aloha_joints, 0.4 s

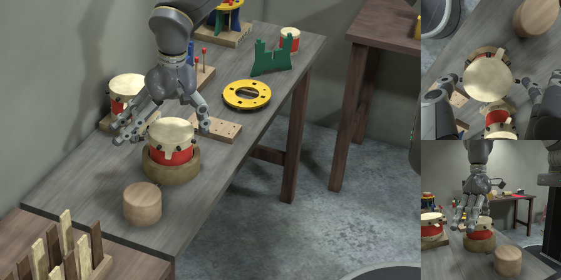R joints 7 48 15 88 -28 51 -36, 682 48 109, 3 2 -100, 80 60 4, 141, tips 0 -84 177, 30 123 158, 0 80 179, -30 120 162. Torso joints 686. Camera 208 1260 1021, 24 -78 -58, -95 -32 3
[0.119, 0.839, 0.269, 1.538, -0.495, 0.895, -0.635, 0.92, 0.000, -0.084, 0.177, 0.030, 0.123, 0.158, 0.000, 0.080, 0.179, -0.030, 0.120, 0.162, 0.686]

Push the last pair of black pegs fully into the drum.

[0.119, 0.842, 0.269, 1.535, -0.496, 0.896, -0.635, 0.80, 0.000, -0.072, 0.176, 0.030, 0.125, 0.157, 0.000, 0.076, 0.178, -0.030, 0.124, 0.157, 0.686]
